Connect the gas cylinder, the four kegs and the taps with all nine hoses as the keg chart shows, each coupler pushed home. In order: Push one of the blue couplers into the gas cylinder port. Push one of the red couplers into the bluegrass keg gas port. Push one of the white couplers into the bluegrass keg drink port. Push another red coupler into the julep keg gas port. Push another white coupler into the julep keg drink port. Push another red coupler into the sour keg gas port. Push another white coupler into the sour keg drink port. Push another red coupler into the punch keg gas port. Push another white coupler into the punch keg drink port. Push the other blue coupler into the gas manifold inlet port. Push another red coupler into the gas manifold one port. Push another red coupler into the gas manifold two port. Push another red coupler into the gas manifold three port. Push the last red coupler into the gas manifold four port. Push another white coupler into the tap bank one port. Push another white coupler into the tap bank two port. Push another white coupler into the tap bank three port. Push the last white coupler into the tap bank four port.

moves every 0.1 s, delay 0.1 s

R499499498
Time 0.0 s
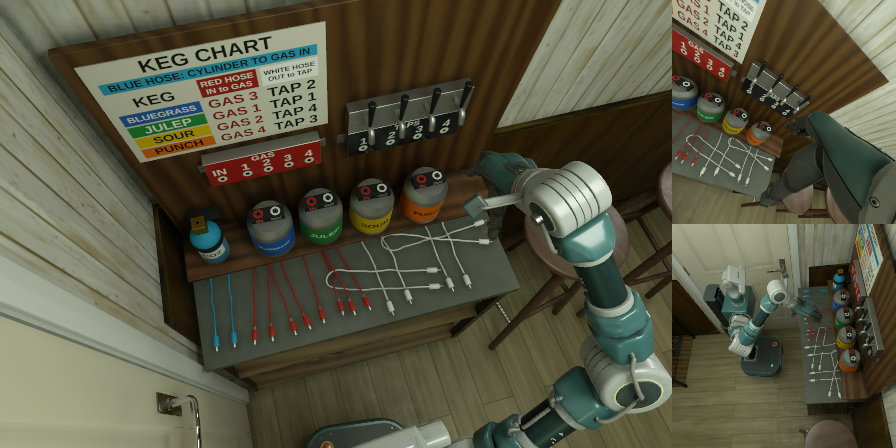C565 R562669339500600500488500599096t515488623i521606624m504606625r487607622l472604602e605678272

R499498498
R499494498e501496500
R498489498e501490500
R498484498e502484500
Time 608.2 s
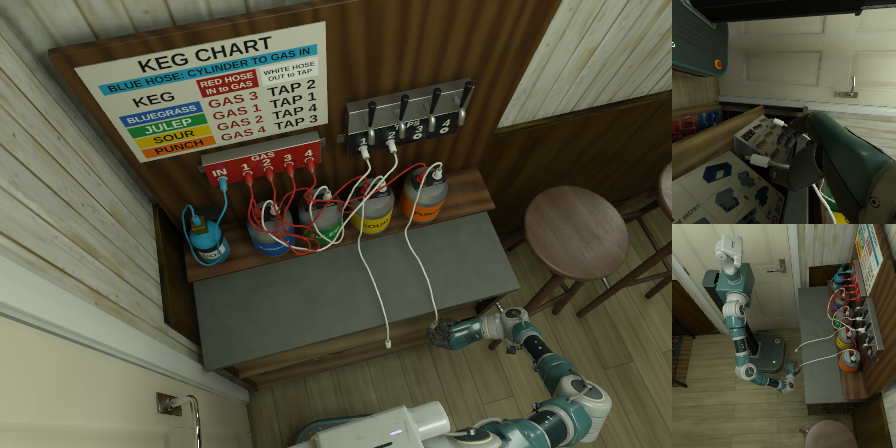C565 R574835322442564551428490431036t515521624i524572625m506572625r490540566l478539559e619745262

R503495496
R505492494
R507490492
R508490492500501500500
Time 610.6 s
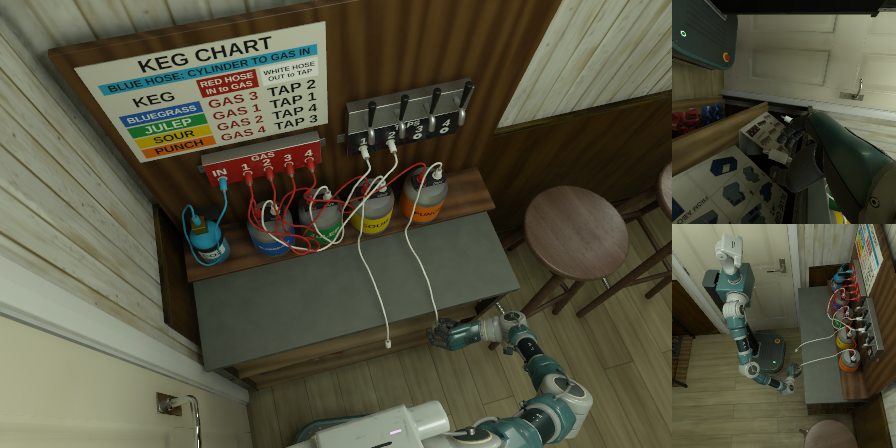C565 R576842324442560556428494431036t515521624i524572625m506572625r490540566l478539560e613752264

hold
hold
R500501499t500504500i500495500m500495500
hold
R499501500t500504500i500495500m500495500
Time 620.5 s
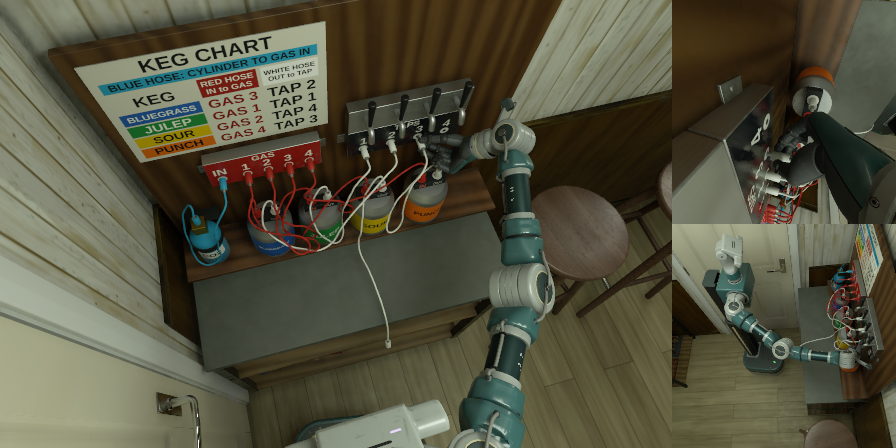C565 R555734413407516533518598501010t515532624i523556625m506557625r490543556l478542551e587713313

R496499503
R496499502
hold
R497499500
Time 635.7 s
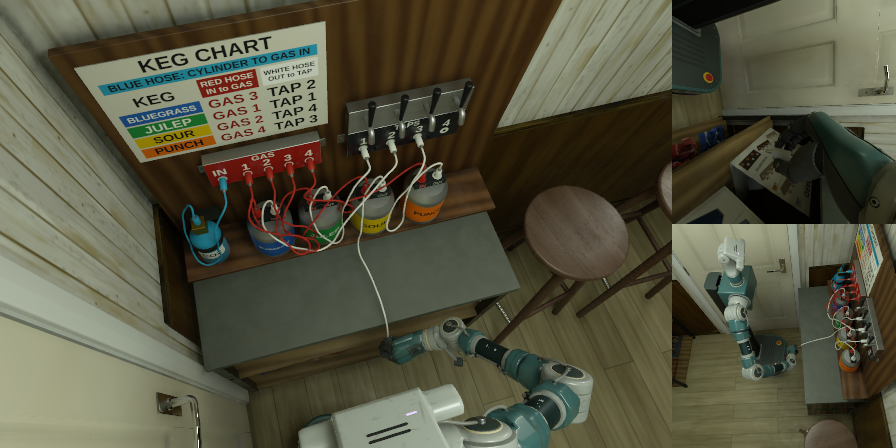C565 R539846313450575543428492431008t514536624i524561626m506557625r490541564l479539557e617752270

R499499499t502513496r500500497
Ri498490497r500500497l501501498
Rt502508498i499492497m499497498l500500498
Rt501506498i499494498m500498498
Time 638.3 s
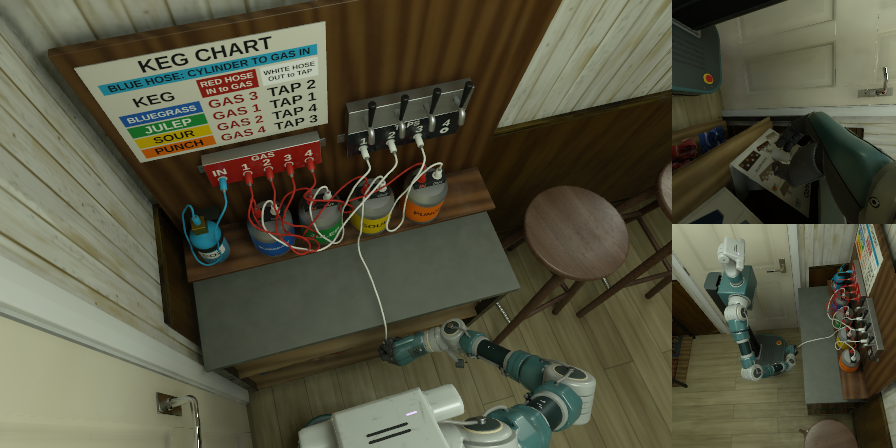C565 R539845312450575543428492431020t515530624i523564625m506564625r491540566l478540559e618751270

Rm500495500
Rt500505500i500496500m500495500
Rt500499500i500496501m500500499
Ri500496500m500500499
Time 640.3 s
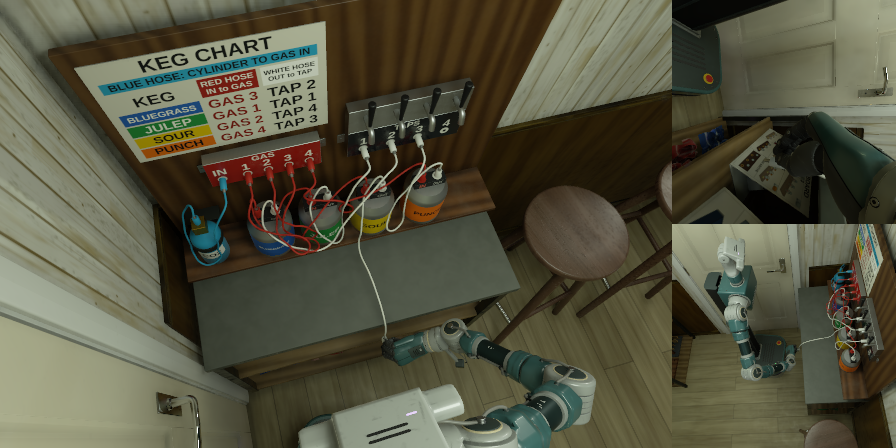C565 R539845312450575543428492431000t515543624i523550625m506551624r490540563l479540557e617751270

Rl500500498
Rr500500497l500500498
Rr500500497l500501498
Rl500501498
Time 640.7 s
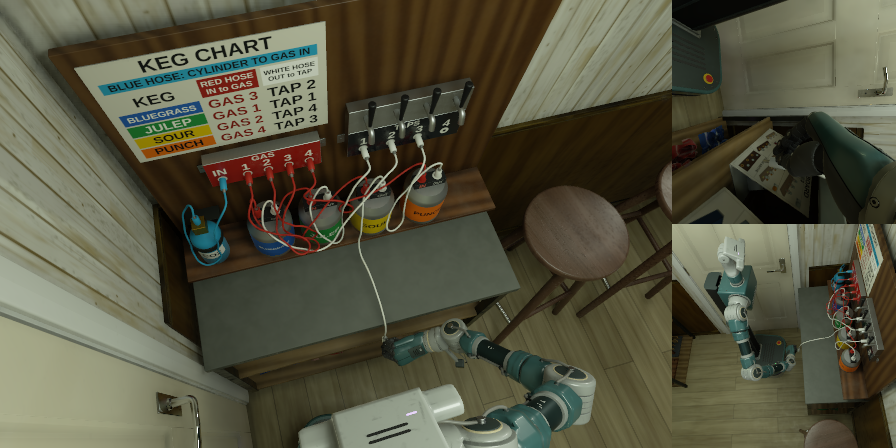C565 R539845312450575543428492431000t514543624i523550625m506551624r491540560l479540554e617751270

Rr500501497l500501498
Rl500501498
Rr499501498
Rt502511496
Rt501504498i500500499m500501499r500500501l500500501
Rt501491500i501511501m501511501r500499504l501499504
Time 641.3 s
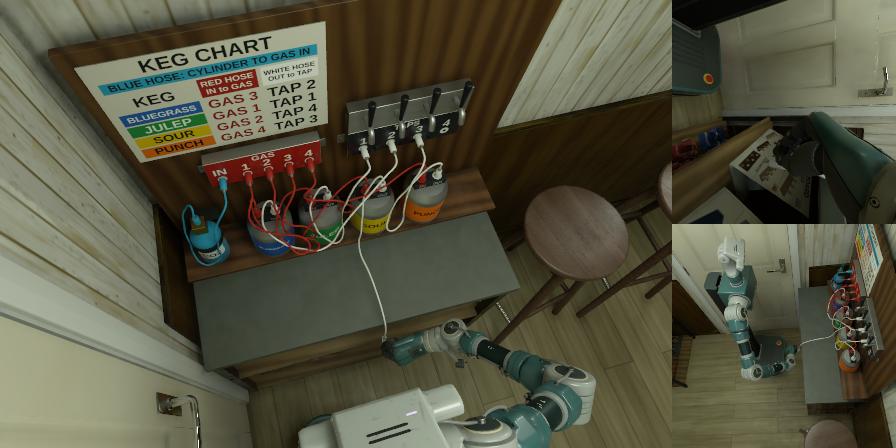C565 R539845312450575543428492431000t515543624i523551625m506552624r490541557l478541552e617751270

Rt500483501i501516501m500515501r500499507l501498507
Rt500482501i502515500m500515501r500499505
Ri500510499l500499504
Rt500495500r500500502
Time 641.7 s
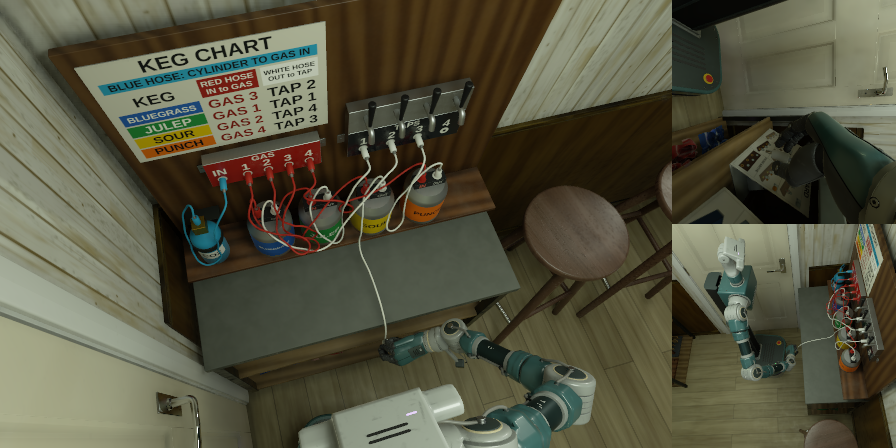C565 R539845312450575543428492431026t515526624i525566625m506567625r490540563l479539558e617751270

Ri499502500r500500502
Rr500500502
Rr500500502
hold
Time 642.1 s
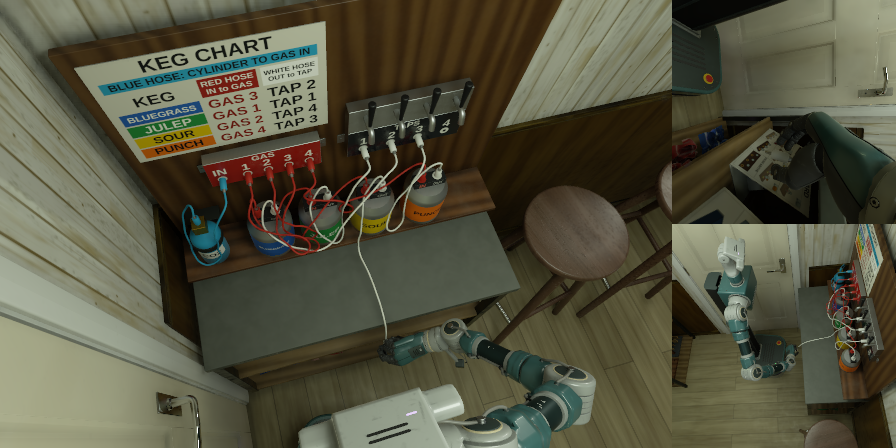C565 R539845312450575543428492431029t515525624i524569625m506568625r490540566l479539559e617751270

hold
hold
hold
hold
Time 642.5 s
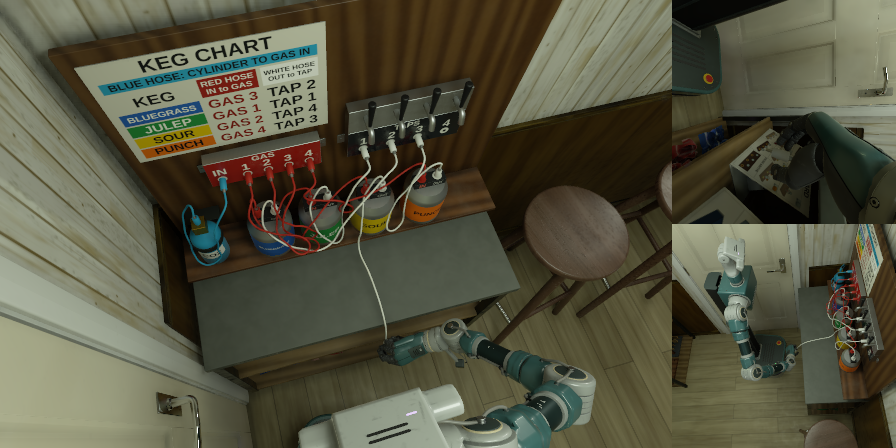C565 R539845312450575543428492431029t515525624i524568625m506568625r490540566l479539559e617751270

hold
hold
R499500500
R498500500
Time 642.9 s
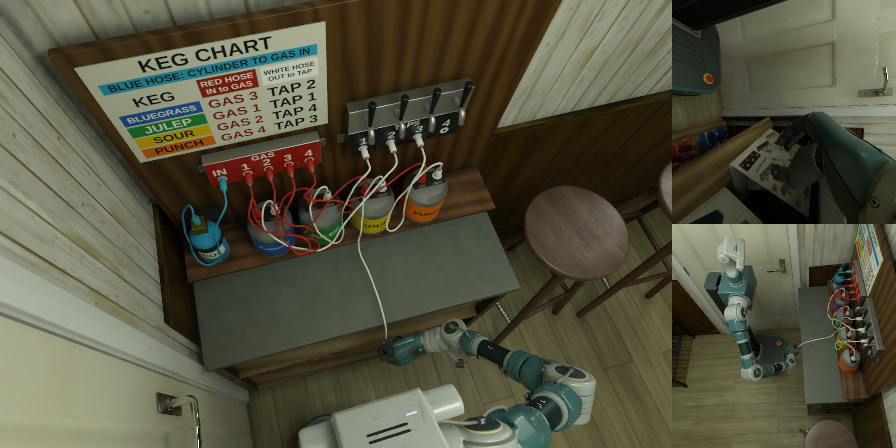C565 R539845312450575543428492431029t515525624i524569625m506568625r490540566l479539559e617751270

R498500501
hold
R499500500
hold
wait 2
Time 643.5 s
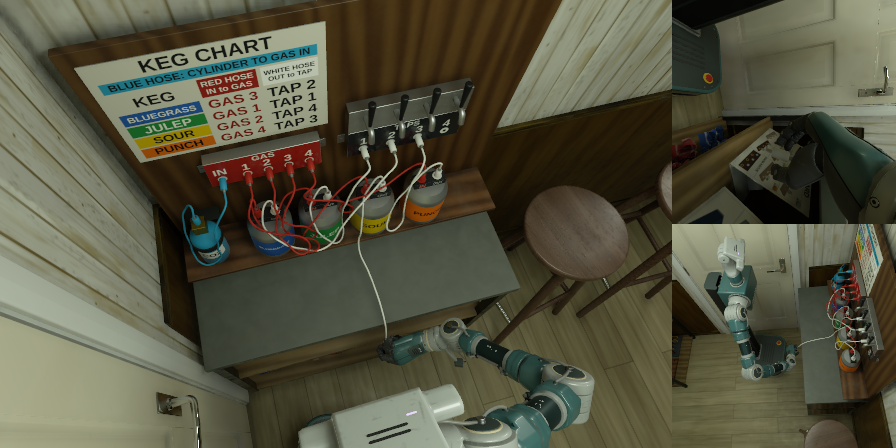C565 R539846312450575543428492431029t515525624i524568625m506568625r490540566l479539559e617752270

R498500499t500505500i500495500m500495500
R497500498
R497500498t500505500i500495500m500495500
Rt500505500i500495500m500495500
Rt500504500i500495500m500495500
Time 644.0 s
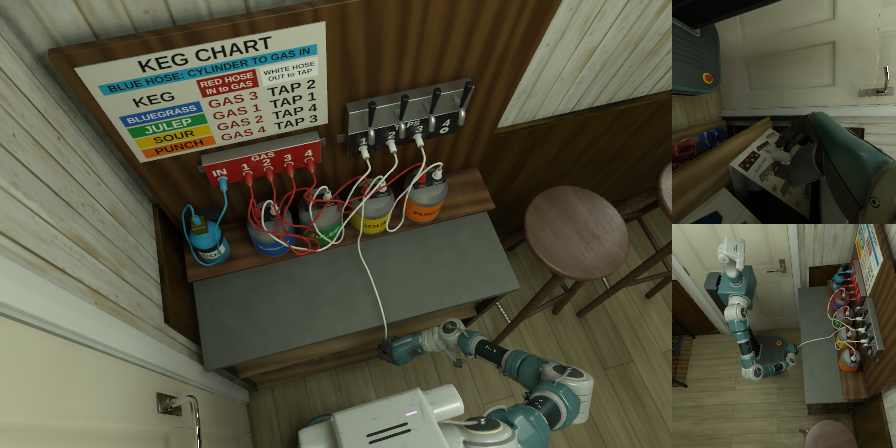C565 R538846312450575543428492431017t515530624i524563625m506563625r490540566l479539559e617752270

Rt500504500i500495500m500495500
Ri500494500m500495500
Ri499498499m500499499
Rt501508497i499497498m500498498r500501498l500500499
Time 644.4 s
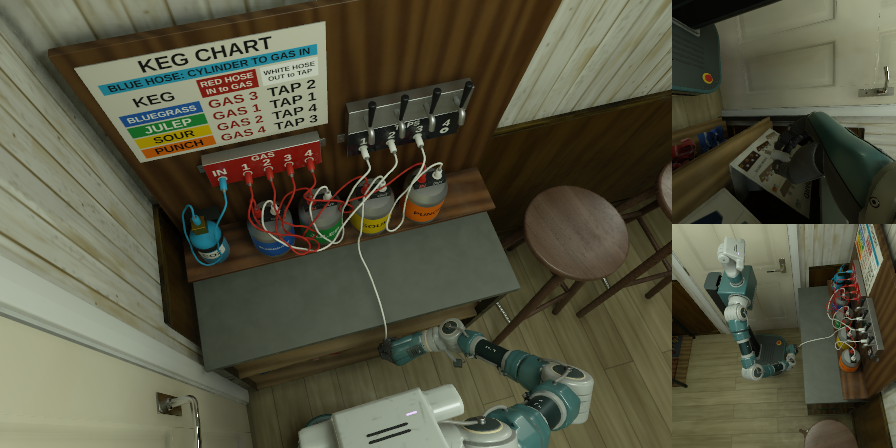C565 R538846312450575543428492431013t515531625i524559626m506559625r490540566l479539559e617752270

Rt501514496i499496498m500496498r500500497l500500497
Rt502514495i499494498m500495498l501500497
R499499499t501513496m500494498r500500497
Ri498493498m500493497r500500497l501501498
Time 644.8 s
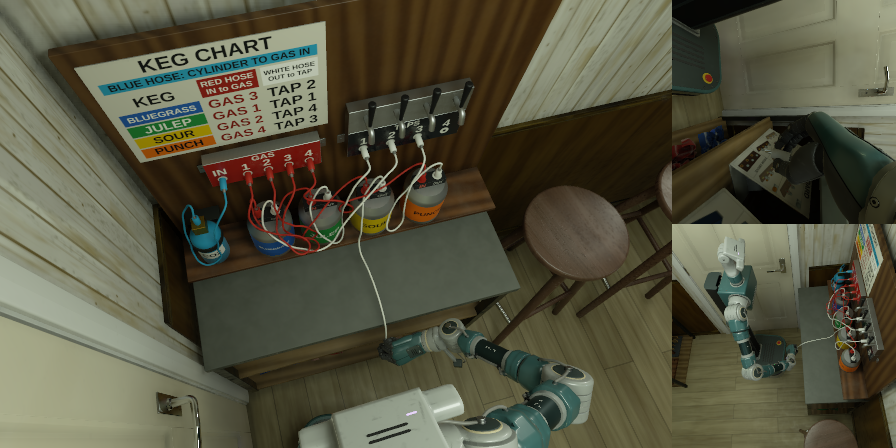C565 R538846312450575543428492431010t515534624i524560625m506559625r490540563l479539556e617752270

Rt501511497r500500497l501500498
Rr500500497l500500498
Rr500500497l500500498
R499498499t501514495i499492497m499493497l500500498
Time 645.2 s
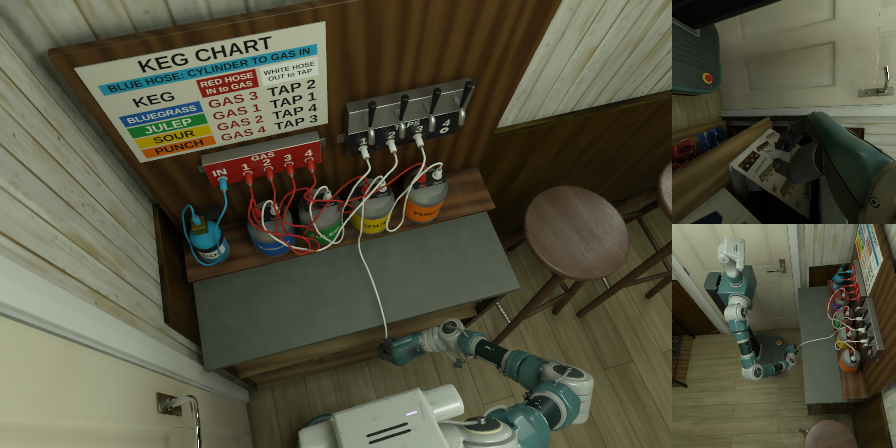C565 R538846312450575543428492431011t515534624i523559626m507559625r490540560l479540554e617752270

R499489499t501517494i499491497m499492496r500501498l500501498
R500477498t501518494i499490497
R500463497m500491496r500501498l500501499
R501454496r499501499l500501499
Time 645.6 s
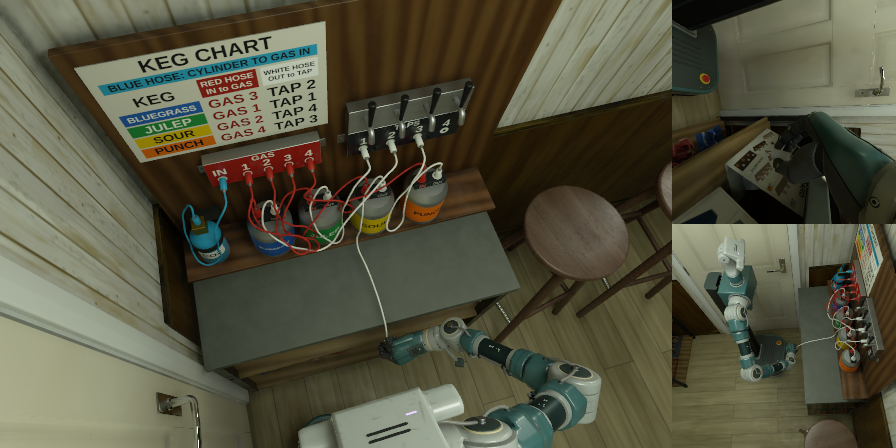C565 R538837312450575543428492431010t515534624i524559626m506559625r491541558l479541552e621746270

R501449497501499500500
R502449498503498500500
R505449500506496501500m499491496r500501499
R509450502509494501500
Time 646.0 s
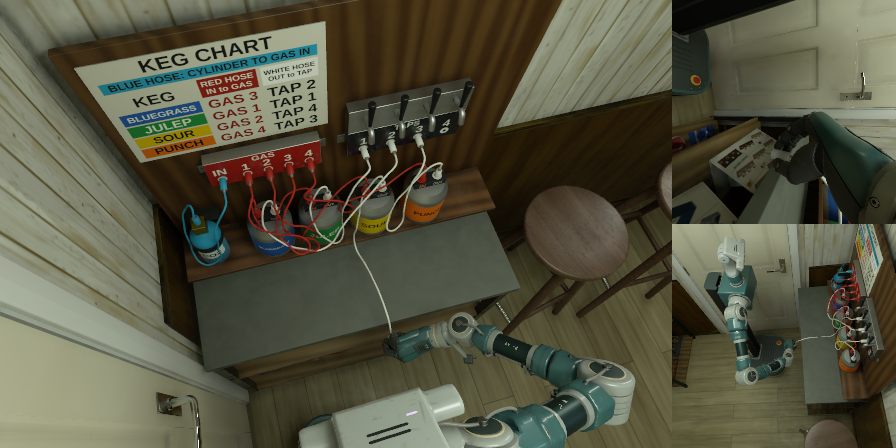C565 R540816311449573545430495429010t515534624i524558626m507559625r490541557l478541551e630732268

R513451503513492500500
R514453504515490500500
R515455506516489500500
R515457507517489500500
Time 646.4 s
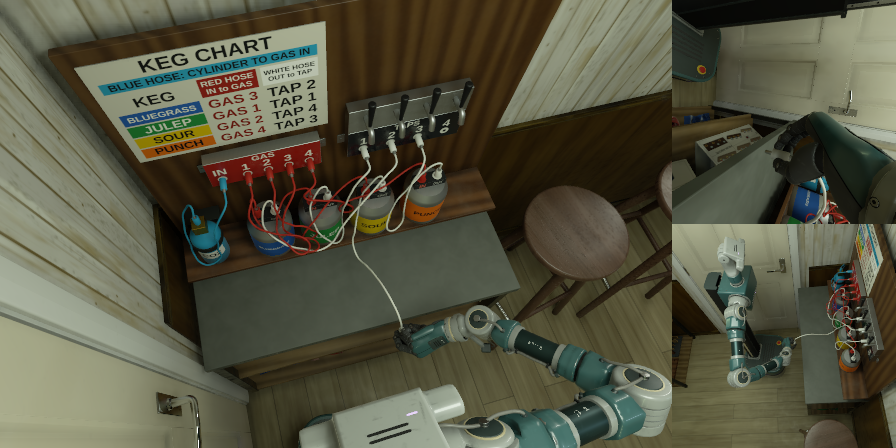C565 R546794314442562552442513420010t515534624i524558626m507559625r490542556l478541551e636719263

R515460506517490500500
R515462506517490501500
R515463507517489500500
R515464509517489500500
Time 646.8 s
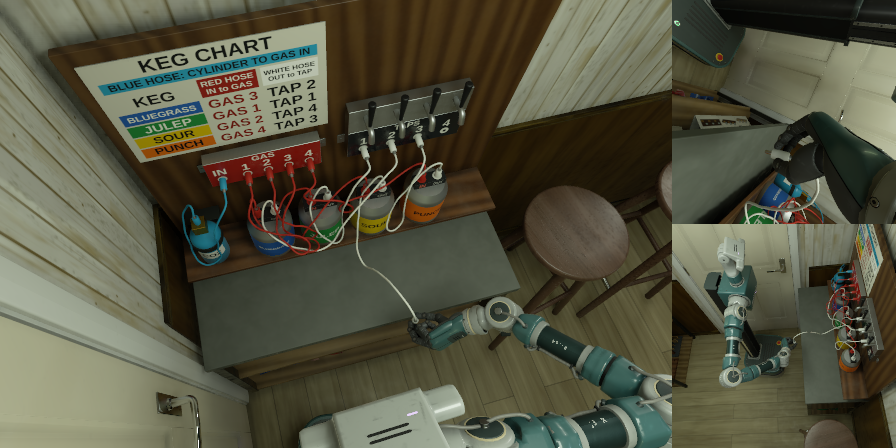C565 R553778317434549557454533418010t515534624i524558626m507559625r490542556l478541551e639707257

R515466511517489499500
R515467513517490499500
R514467515517490498500
R514468517517490498500
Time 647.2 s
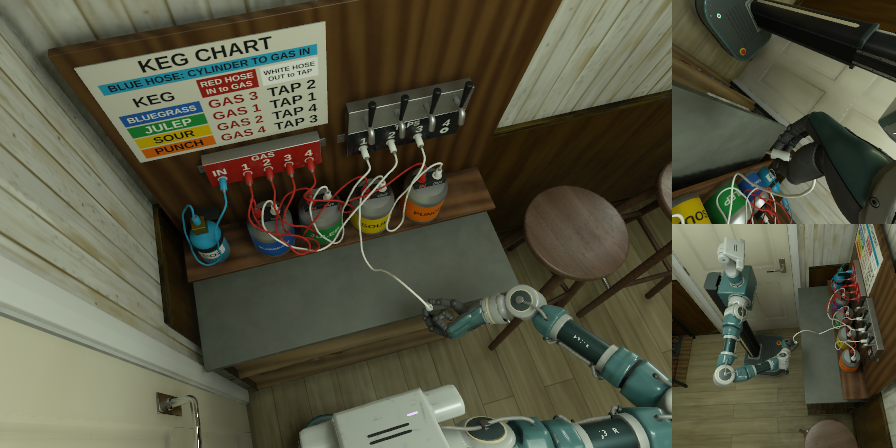C565 R559764322426538556467553422010t515534624i524558626m507559625r490542556l478541551e640699252

R514470520517489497500
R513472522516489497500
R513473524516490496500t502517494i498491496r500501499
R512474526517490496500
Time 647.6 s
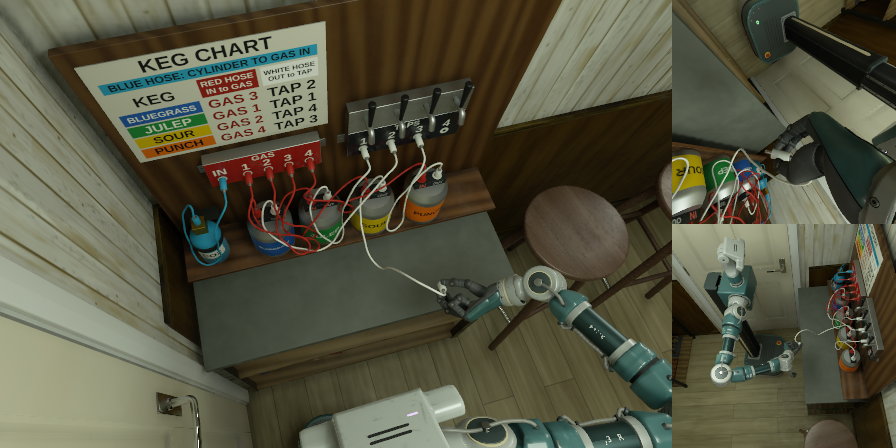C565 R564754331421530553480569431010t515534624i524558626m507559625r490542556l478541551e640698252

R512476528517490495500
R511477530517491495500
R511479532516491494500
R510480533516491494500
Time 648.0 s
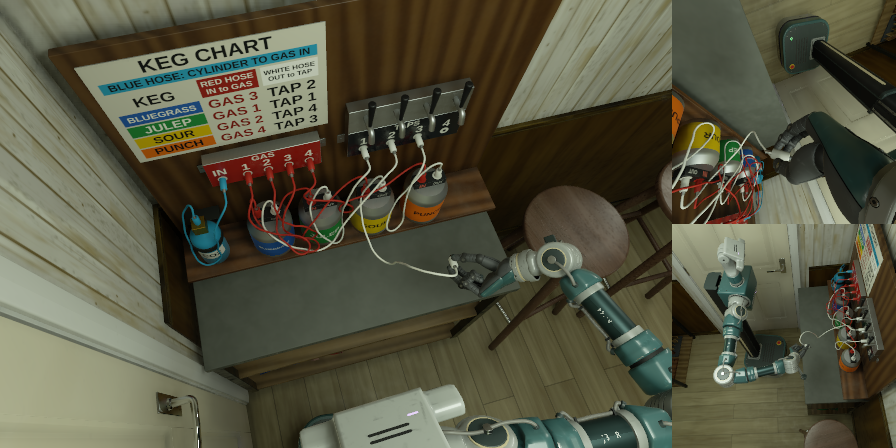C565 R570743345415524547497586449010t515534624i524559625m507559625r490543556l478541551e640702257

R509481535517491494500
R509482536517491493500
R509483537517491493500e491511527
R508484539516492493500
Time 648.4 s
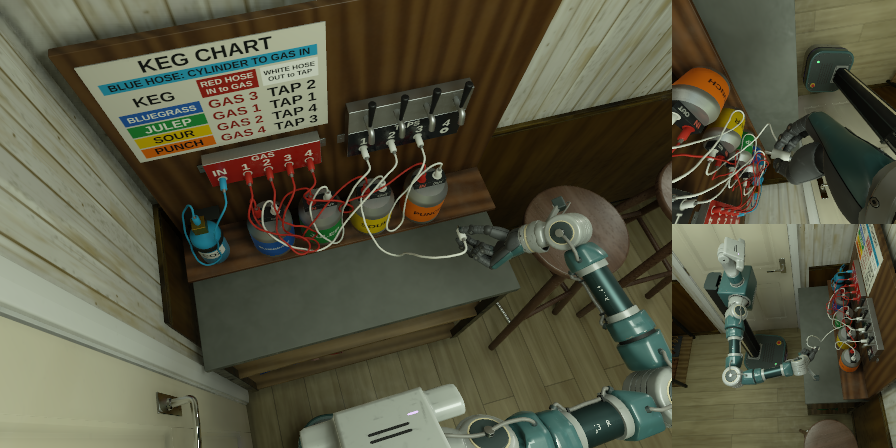C565 R575736360411522540511595471010t515534624i524559625m507559625r490543556l478541551e637708267

R508484542517492493500
R507485544517492493500
R506487547516492493500
R503490548514493494500
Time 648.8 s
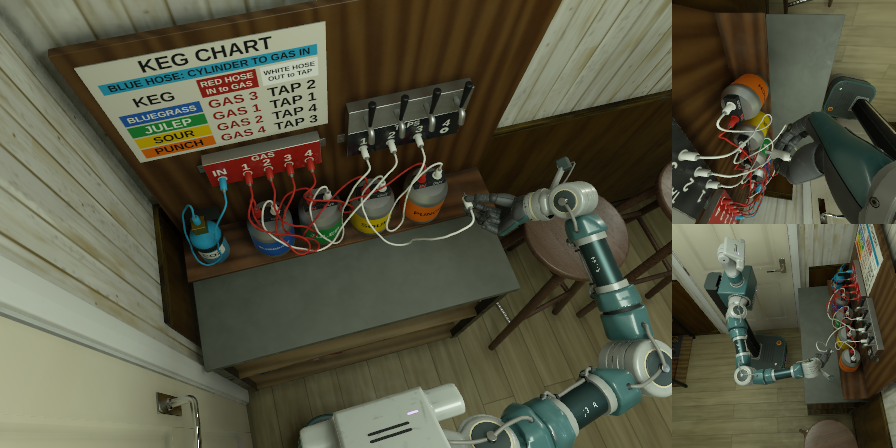C565 R578731376409523535521597492010t515534624i524558625m507559625r490543556l478541551e630713281

R497496549510496495500
R492502549506498497500
R488506548
R487507547
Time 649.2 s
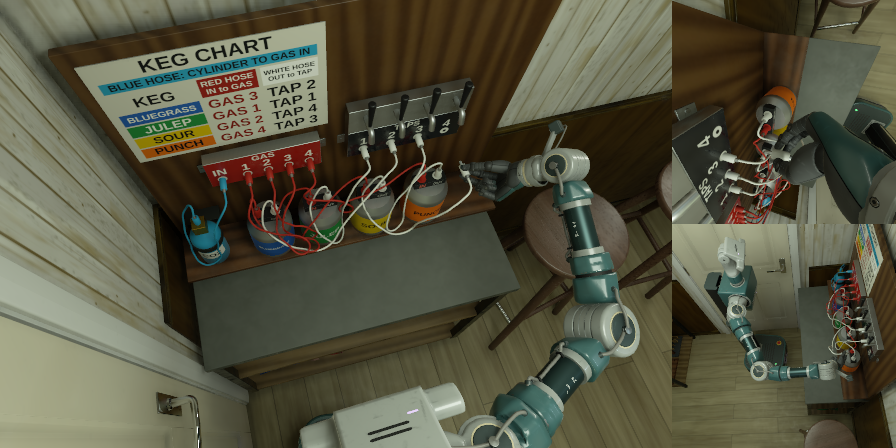C565 R576731396408524532526597503010t515534624i524558625m507559625r490543556l478541551e618714298

R488505540
R490502530
R494500516
hold
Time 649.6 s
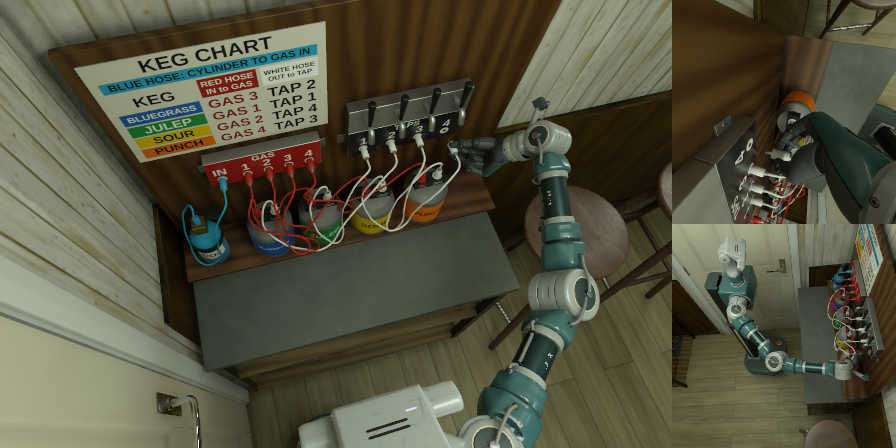C565 R573733410408524532526597503010t515534624i524558625m507559625r490543556l478541551e605711310

hold
hold
Rt503517494i498491497m499490495
hold
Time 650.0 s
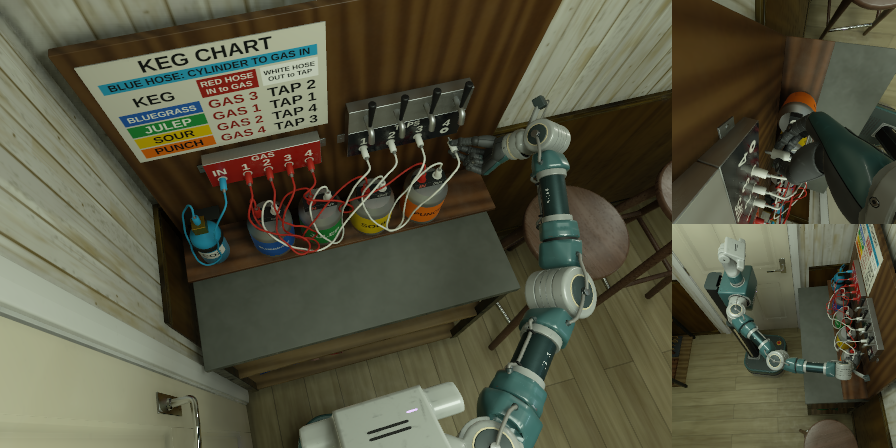C565 R573733410409524533526597503010t515534624i524558625m506559625r490543556l478541551e605711310

R497499498
hold
R498499498
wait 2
R497500503502502500500
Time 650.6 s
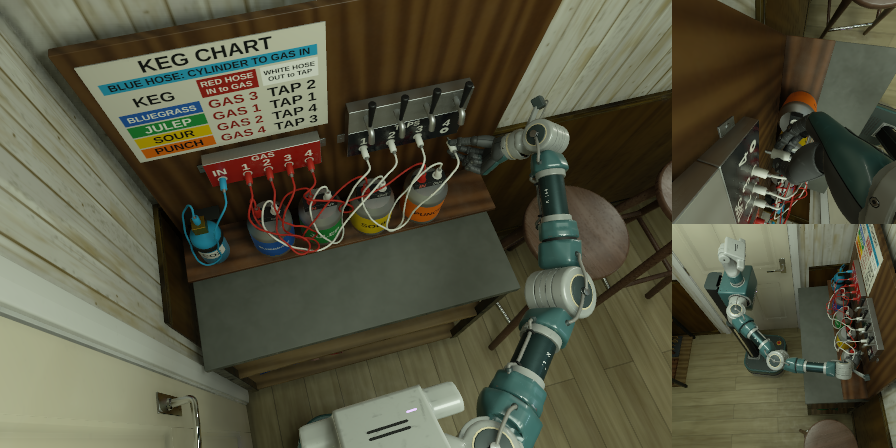C565 R573733410409524533526597503010t516534624i524559625m506559625r490543556l478541551e605711310

R496501507503503501500
R495501509503503501500
R496500508
R497499504501501500500
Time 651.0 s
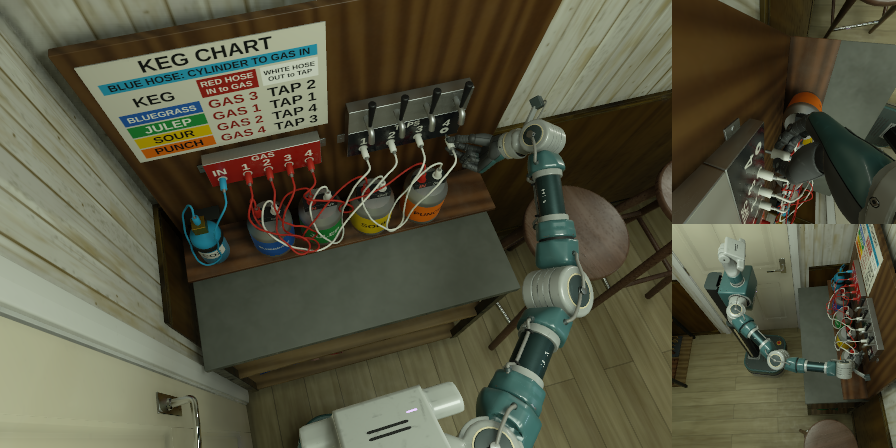C565 R572734414410522537525597505010t516534624i524559625m506559625r490543556l478541551e603711312

R498499500
hold
hold
hold
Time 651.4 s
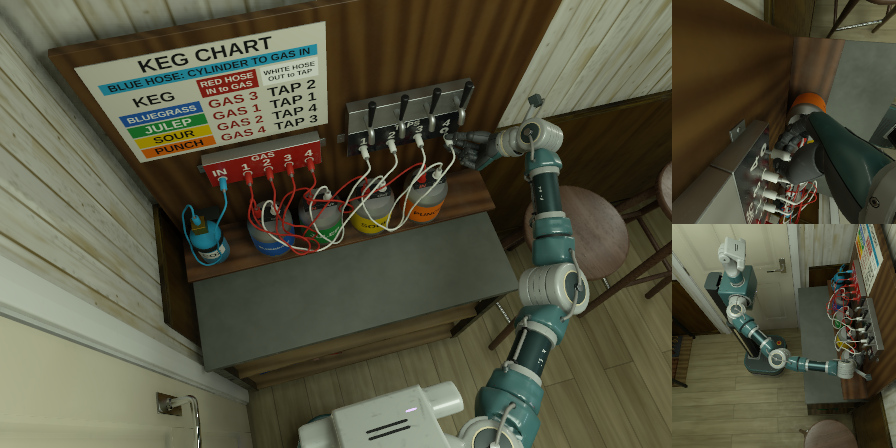C565 R571733415410521537525597505010t516534624i524559625m506559625r490543556l478541551e602711312

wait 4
R499499500
R498499502
R497499503501499500500
R497499503
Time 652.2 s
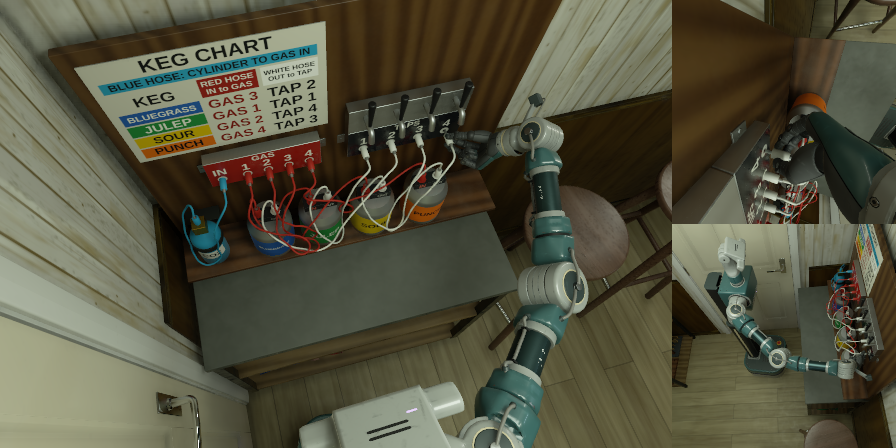C565 R571733416410521537525597505010t516534624i524559625m506559625r490543556l478541551e600711313

R498499501
hold
hold
R497499502
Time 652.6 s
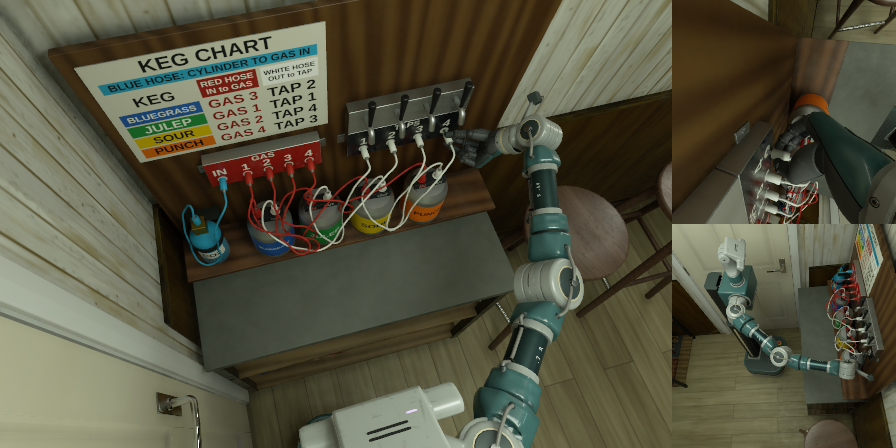C565 R571734417409521537525597506010t515534624i524559625m506558625r490543556l478541551e599710314

R497499504
R496498504
R497499501
hold
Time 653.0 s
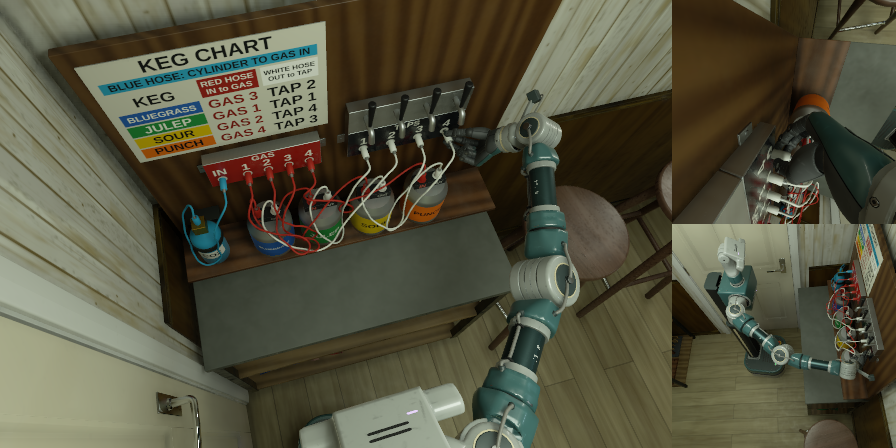C565 R571734418409521537525597506010t515534624i524559625m506558625r490543556l478541551e597709316

R498499500500501500500
hold
hold
Rt502513496i499494498m500493497
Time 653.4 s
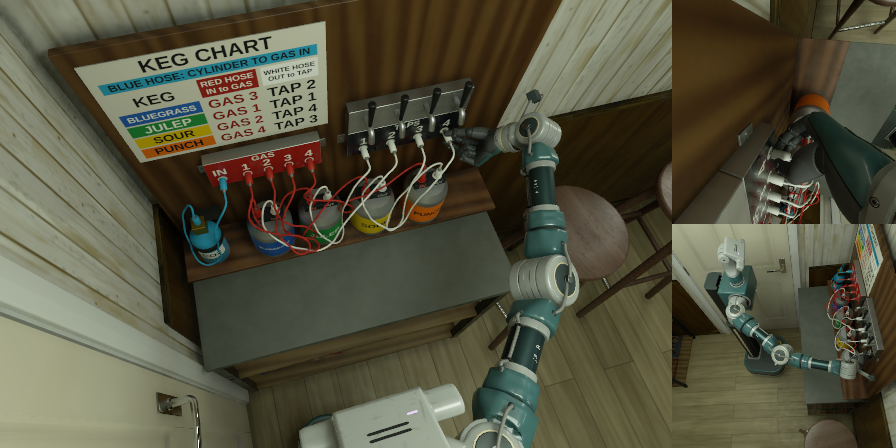C565 R571734418410521537525597506010t514534624i524558625m506558625r490543556l478541551e597709316

Rt501504499i500498499m500498499
Rt500499500i500501500m500501500
Rt500499500i500501500m500501500
Rt501498500i500502500m500501500
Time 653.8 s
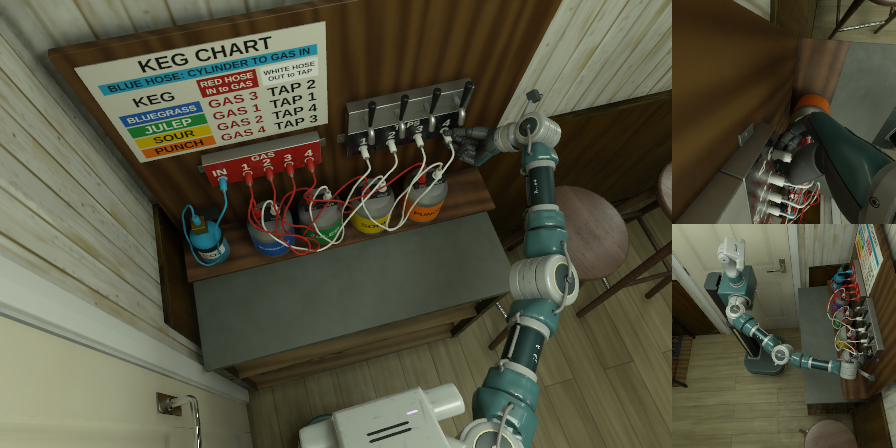C565 R571734419410521537525597506013t513532624i524559625m506560625r490543556l478541551e597709316

Rt501498500i500503500m500502500
Rt501497500i500504500m500503500
Rt500498500i500504501
Rt500499500i500504501
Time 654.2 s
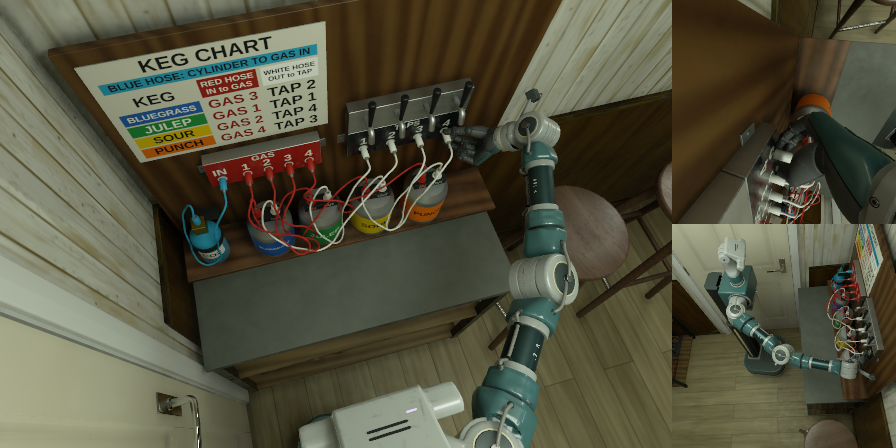C565 R571734419410521537525597506018t514529624i523562625m506563625r490543556l478541551e597709316

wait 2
Ri501502500
R499499496
R499498493496503498500
R500498489492506497500r500499501l500499501
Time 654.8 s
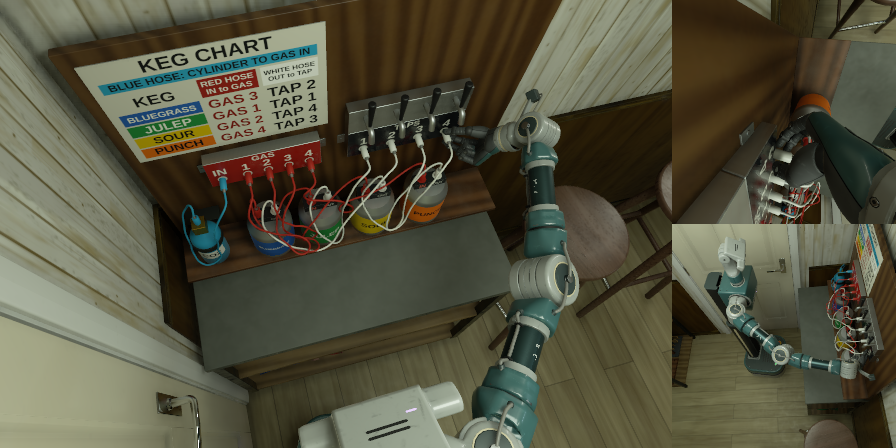C565 R571734418410523538526597503020t514529624i524565625m506563625r490543556l478541551e598709315

R499497486489508496500m500501500r500499502l501498503
R500498485488509496500i499499500r500499505l500498505
R500497486487509495500t501500500r500499504l500500504
R500497487488509496500l500500503
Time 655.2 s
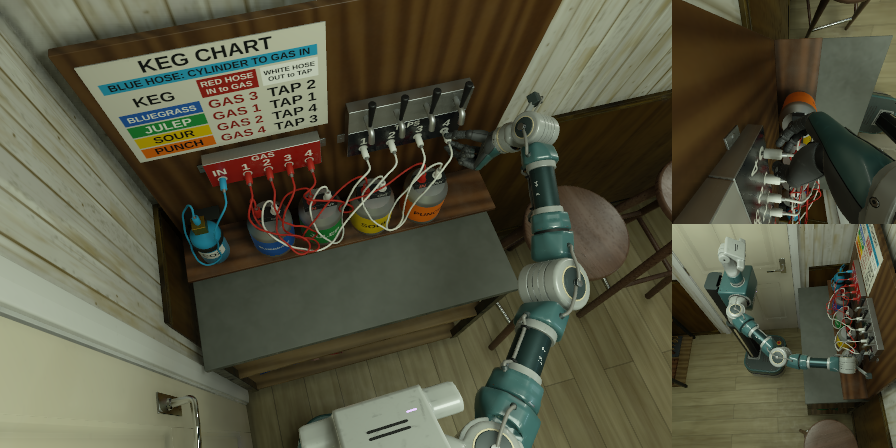C565 R572733413417534544530594484021t514529624i524565626m506564625r490541560l478539555e601708313

R499498491493505497500r500498504
R499500495497502499500l500500502
hold
Rr500500502l500500502
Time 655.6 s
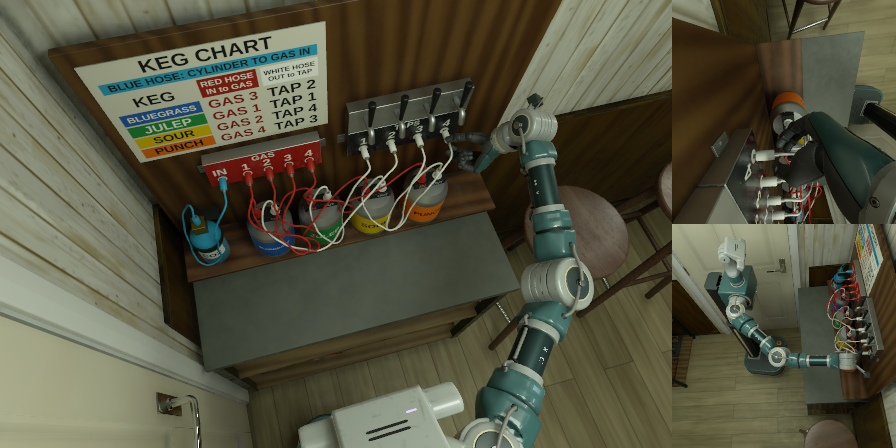C565 R572733411420539546531592476021t515529624i523564625m506564625r490539564l478540558e602707313

hold
Rl501500501
Rt500503500i500496500m500496500r500501501l501500501
Rt500504500i500495500m500495500
Rt500504500i500495500m500495500
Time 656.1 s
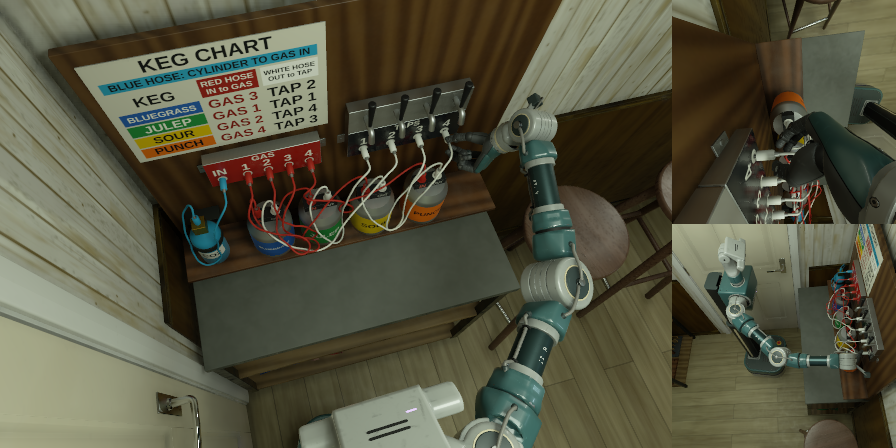C565 R572733411420539546531592476014t515532624i523561626m506561625r490540566l479539559e602707313

Rt500504500i500494500m500495500
Rt500504500i500494500m500495500
Rt500504500i500494500m500495500
R499499498t500504500i500494499m500494499
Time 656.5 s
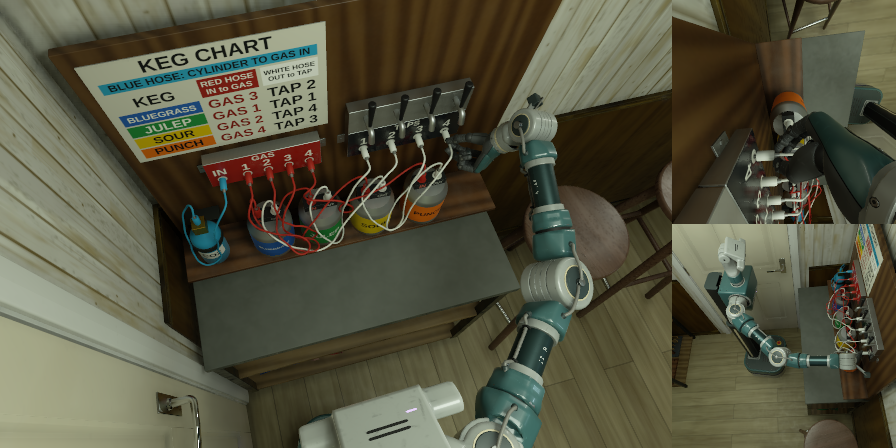C565 R572733411420539546531592476005t515536624i523555626m506556626r490540566l479539559e602707313

Rt500504500i500499499m500494499
Rt500499500m500494500
Rm500494500
Rt500500499m500493499
